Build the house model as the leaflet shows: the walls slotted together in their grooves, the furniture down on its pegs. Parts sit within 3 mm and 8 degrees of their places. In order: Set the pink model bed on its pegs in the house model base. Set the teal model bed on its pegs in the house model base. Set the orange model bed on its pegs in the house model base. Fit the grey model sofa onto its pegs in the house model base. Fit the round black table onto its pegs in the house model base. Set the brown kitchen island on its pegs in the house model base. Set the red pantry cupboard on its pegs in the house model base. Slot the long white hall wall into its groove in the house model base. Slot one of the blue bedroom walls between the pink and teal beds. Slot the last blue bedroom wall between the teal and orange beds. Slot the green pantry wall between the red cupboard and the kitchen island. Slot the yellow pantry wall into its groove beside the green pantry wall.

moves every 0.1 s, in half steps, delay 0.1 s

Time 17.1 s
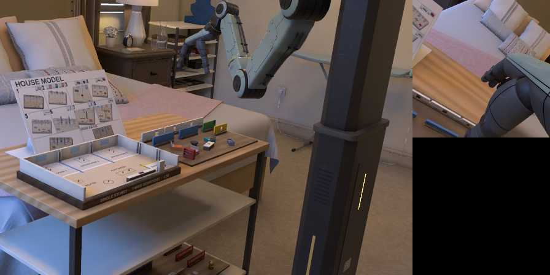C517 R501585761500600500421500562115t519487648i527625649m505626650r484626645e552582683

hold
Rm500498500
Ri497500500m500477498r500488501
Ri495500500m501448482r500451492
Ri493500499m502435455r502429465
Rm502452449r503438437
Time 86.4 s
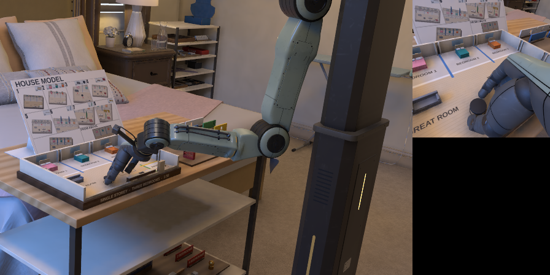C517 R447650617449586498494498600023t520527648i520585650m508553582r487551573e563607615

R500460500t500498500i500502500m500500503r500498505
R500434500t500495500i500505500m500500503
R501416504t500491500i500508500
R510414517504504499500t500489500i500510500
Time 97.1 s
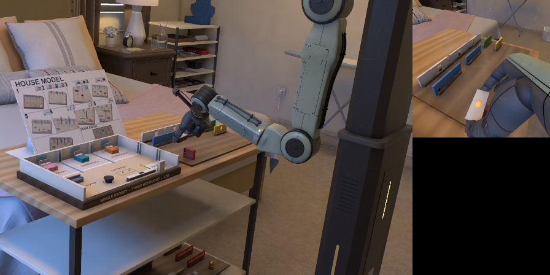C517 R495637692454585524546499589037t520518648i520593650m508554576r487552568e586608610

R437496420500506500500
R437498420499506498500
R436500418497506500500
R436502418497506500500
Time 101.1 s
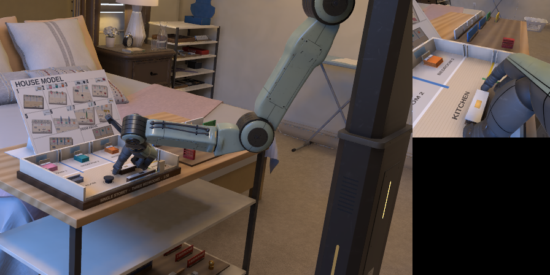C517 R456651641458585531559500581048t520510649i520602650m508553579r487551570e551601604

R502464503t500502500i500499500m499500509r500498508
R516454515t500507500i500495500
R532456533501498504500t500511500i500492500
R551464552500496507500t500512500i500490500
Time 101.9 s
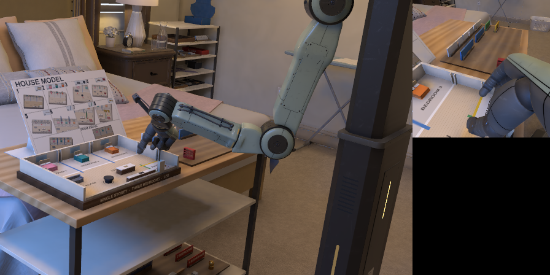C517 R473637657454584527555503583025t519526649i520587650m507553589r487548579e568606609

R571496574496498495500t500503499i500496499
R571496574496498491500t500498500i500499500
R571498574493498488500t500500501i500497500
R568500574494498485500t500501500i500499500
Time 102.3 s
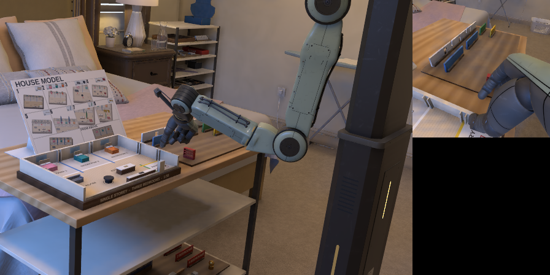C517 R489636674458588523553504584019t519529648i520582650m507553589r487548579e579608610

R568502574494498482500t501511498i501491498m500500498r500500498
R563504570492498479500t500503499i500498500m500500501r500500501
R558506564493500478500t500505499i500497499m501500500r500500499
R543508550496500481500t501508498i501493498m500500497r500500498
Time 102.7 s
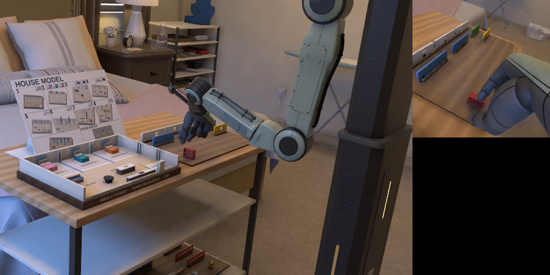C517 R504637689470594515552503585010t520536648i521577649m508553589r487548579e582608612

R527508532496500485500t500498501i500501501m500500501r500500501
R512506516t500502500i500497500m500500499r500500499
R502502503t499493502i499506502m500500502r500500502
Rm500500501
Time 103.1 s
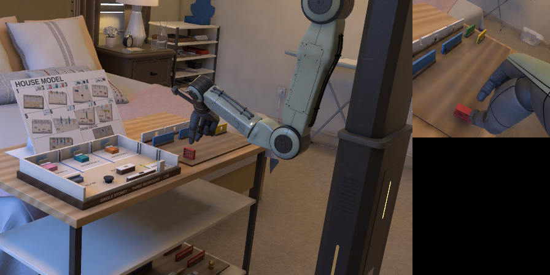C517 R509639696478597513552500586007t520537648i521575649m508553588r487548578e579608614

hold
R498502501500502500500
R492512503500506500500
R486524508500508500500
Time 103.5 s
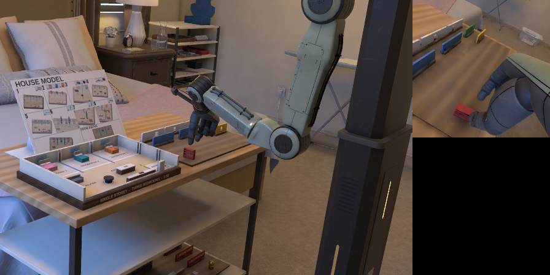C517 R509639696478597514553500585013t519533649i521579650m508552589r487548580e579608614

R483536508500510500500
R483544508500510500500
R489536506500506500500
R498524501
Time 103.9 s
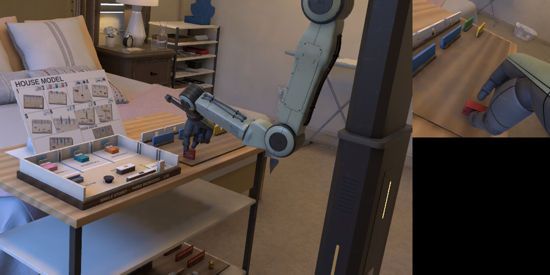C517 R506648697479597515559500581013t519533649i521579650m508552589r487548580e575607616

R502512499
hold
hold
Rt500503500i500498500
Rt500506500i500495500
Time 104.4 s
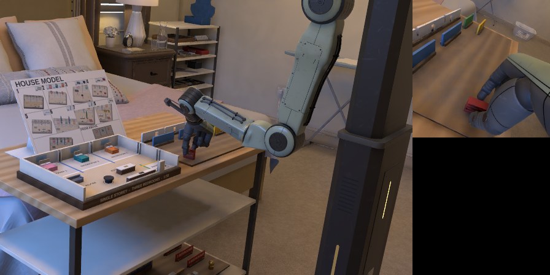C517 R506650697479597515559500581013t519533649i521579650m508552589r487548580e575607616

Rt500506500
Rt500505500i500495500
Rt500505500i501495500
Rt500504500i501495500
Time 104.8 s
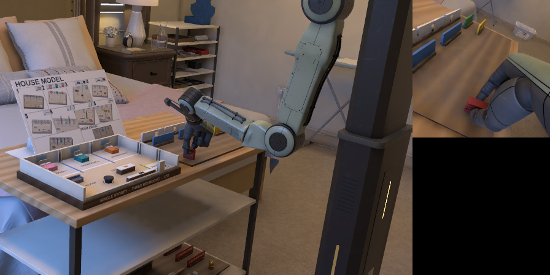C517 R506650697479597515559500581005t519539649i521574650m508552589r487548580e575607616

Rt500502500i500497500
Rt500503499i500496499m500500499r500500499
Rt501507497i501493497m500500496r500500496
hold
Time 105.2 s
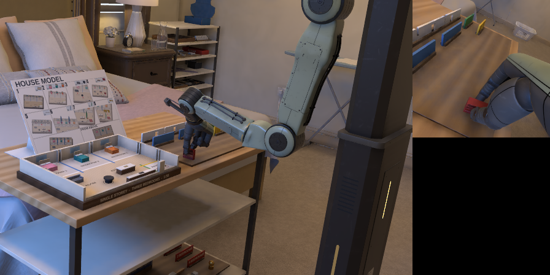C517 R506650697479597515559500581002t519541649i521571651m508552589r487548580e575607616

Rt501509498i501492498m500500496r500500496
Rm500500496r500500497
Rm500500496r500500497
Rm500500496r500500497
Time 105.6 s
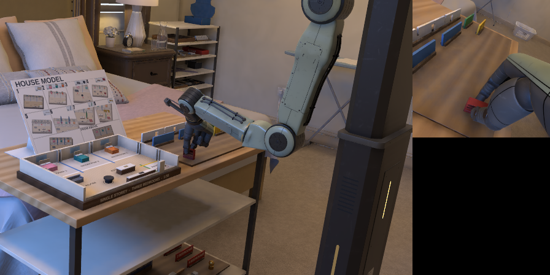C517 R506650697479597515559500581000t520542649i521570650m508553584r487549575e575607616

R500500500m500500496r500501497
R500492500
R500480500m500500497r500501497
R500466500m500500497r500501497
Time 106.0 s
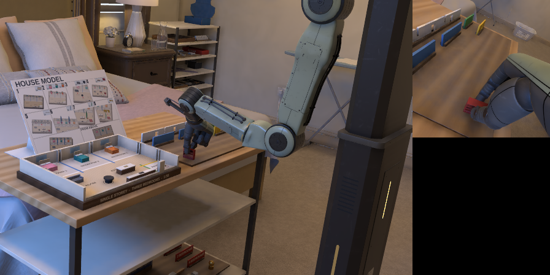C517 R506649697479597515559500581000t520543649i521570650m508553580r487549571e575607616

R500460500
R498464501m500501498r500501498
R500472500
R500484500
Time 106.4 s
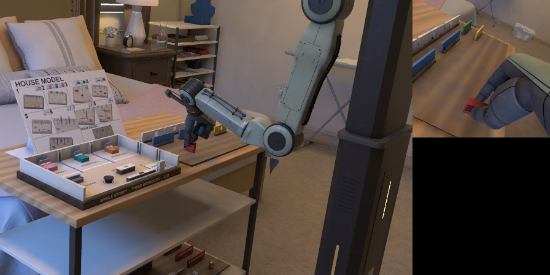C517 R506641697479597515559500581000t519543649i521570650m508553577r487550568e574607617

hold
hold
hold
R496492495500494500500
R493484488500486500500
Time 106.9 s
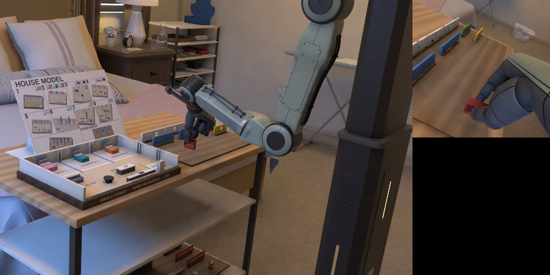C517 R506639697479597515559500581000t519543649i521570650m508554576r487551567e574607617

R489482478500476500500
R487482472500468500500
R484482469502466499500
R482482469501464502500
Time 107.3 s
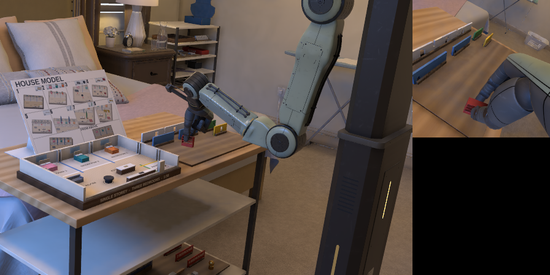C517 R503636693477597511544500590000t519543649i521570650m508554576r487551567e577607615

R482484469501464502500
R482486469500464500500
R483488468500462500500
R483486470500462503500
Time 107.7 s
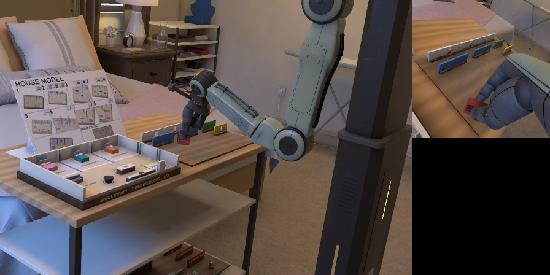C517 R499632686475597506518499598000t519543649i521570650m508554576r487551567e582608612

R483486470500464503500
R482488469500464500500
R482488469500464500500
R482490469500464503500
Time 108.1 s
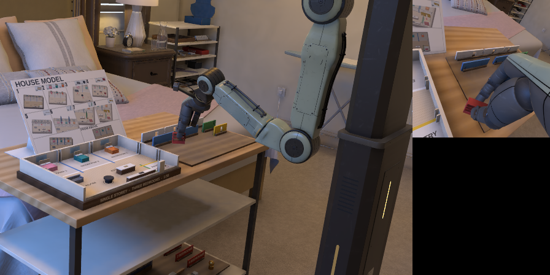C517 R495629678474597499490499599000t519543649i521570650m508554576r487551567e586608610

R483492468498464501500
R482492469500464500500
R482492469501464502500
R482496469500464503500
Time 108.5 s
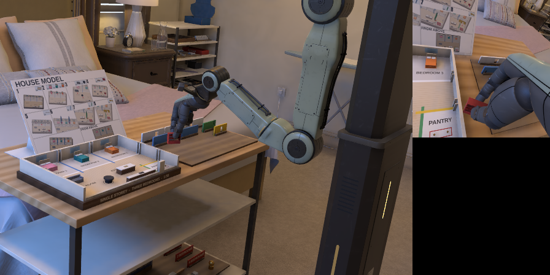C517 R491627671475597492463498593000t519543649i521570650m508554576r487551567e588608609

R482498469498464501500
R483502470498462501500
R481512472498464501500
R482526473500468500500
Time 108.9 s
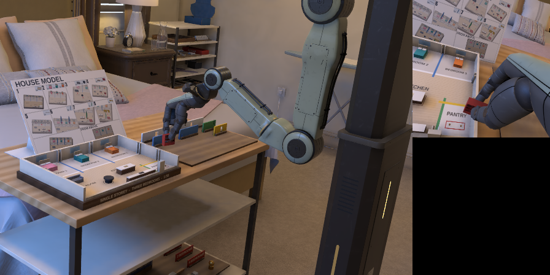C517 R487627664478596485438498578000t519543649i521570650m508554576r487551567e588608609

R488548481500478500500
R494566489498488501500
R499560496
R502544499
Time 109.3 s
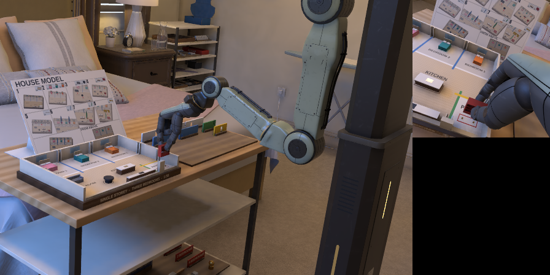C517 R484637659481596481425498566000t519543649i521570650m508554576r487551567e589608608

R501524502
R500508500
hold
hold
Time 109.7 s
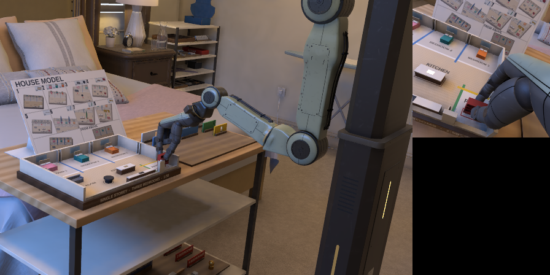C517 R484643659481596481425498566000t519543649i521570650m508554576r487551567e591608607

R500504500
R500510500
R500512500
R500510500501500502500
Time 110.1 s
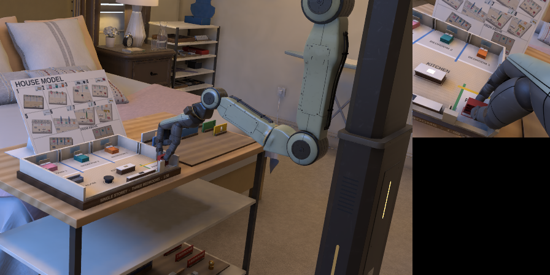C517 R484644659481596481425498566000t519543649i521570650m508554576r487551567e591608607

R502510499
R502508499
hold
hold
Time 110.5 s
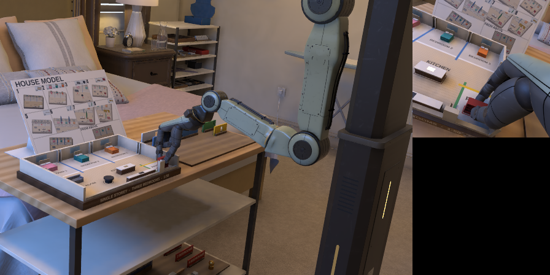C517 R484645659480596481425497566000t520543649i521570650m508554576r487551567e592608606

Rt501504499i501496499
R500504500t500501500i500500501
Rt500499500i500501500
hold
Rt500499500i500500499
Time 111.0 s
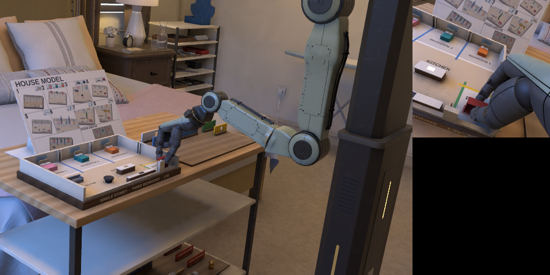C517 R484646659480596481425497566003t519541649i521571651m508554576r487551567e592608606

Rt500499500i500501500
Rt500495500i499505500m500500501r500500501
Rt500495499i499506499m500500502r500498506
Rt500497499i499504499m500499508r500497508
Rt500499500i500501500m500499505r500497508
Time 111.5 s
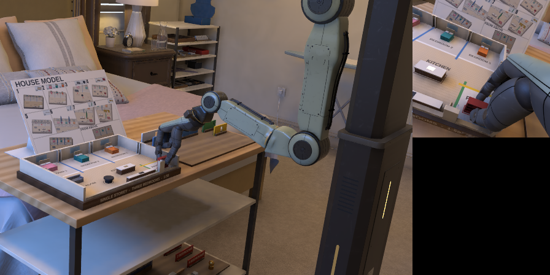C517 R484646659480596481425497566008t519537649i521575650m508554577r487550569e592608606

Rt500499500i500501500m500499508r500500506
Rm500500506r500501504
R500492500m500500506r500501503
R500480500
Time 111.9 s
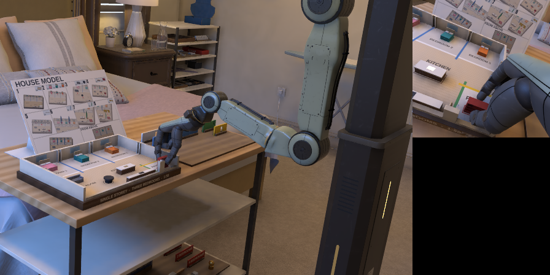C517 R484646659480596481425497566010t519535649i521577650m508552586r487548578e592608606

R500464500m500500502
R500450500
R498450501
R498462501
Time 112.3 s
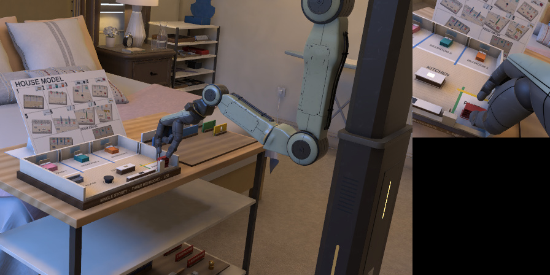C517 R484639659480596481425497566011t519535648i521578650m508552589r487549579e591608607

R500478500
R500490500
hold
hold
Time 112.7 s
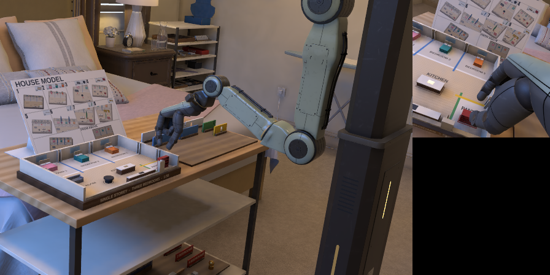C517 R484633659480596481425497566011t519535648i521578650m508552589r487549579e589608608

hold
Rt500499501i500502501m499500501
Rt500489503i500514503m499501514
Rt500472503i502529503m498512537
Rt500460500i506538500m498545555
Rt501465497i505529497m498568545
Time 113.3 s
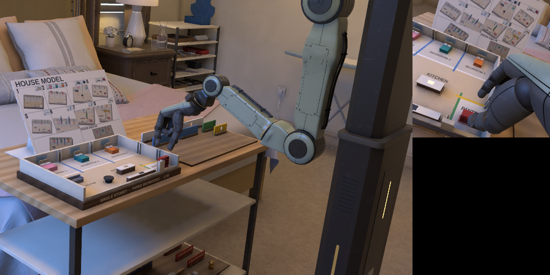C517 R484633659480596481425497566029t519524651i521592653m507553605r487549579e589608608

Rt501477496i508520496m502560523
Rm503531503
Rm502512500
Rm501505500
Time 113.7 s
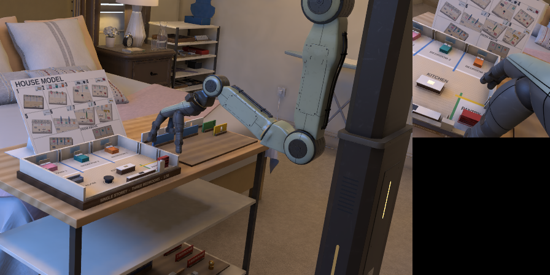C517 R484633659480596481425497566114t520489648i529623650m507621650r487549579e589608608

hold
hold
R500498510507502502500
R501496524514504505500
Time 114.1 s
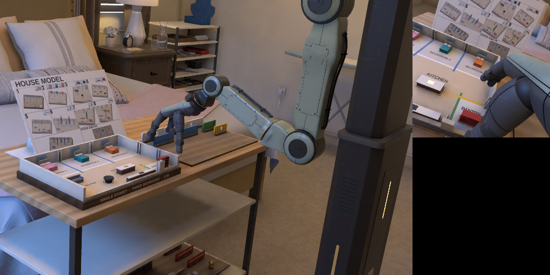C517 R484633659480596482425497566115t520487648i531625649m508626650r487549579e589608608

R501498542522504509500
R502500559530504510500t499506501i500498501m500498500
R502502576533504510500t499509501i500495501m500495500
R501504589533502510500t500512501i500492501m500491500
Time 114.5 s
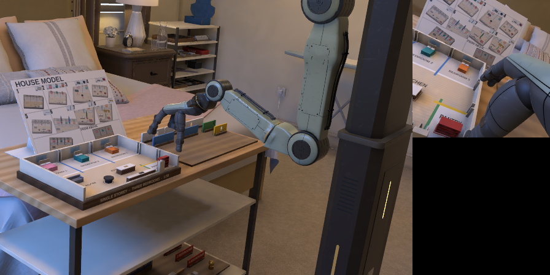C517 R484632671473596500428480566115t520490648i530624650m508625650r487549579e591608606

R500506597530502510500t500511500i500490500m500490500
R498506601528500507500t500511500i500490500m500489500
R498506604522500503500t500511500i500490500m500489500
R499506606518500501500t500511500i500490500m500489500
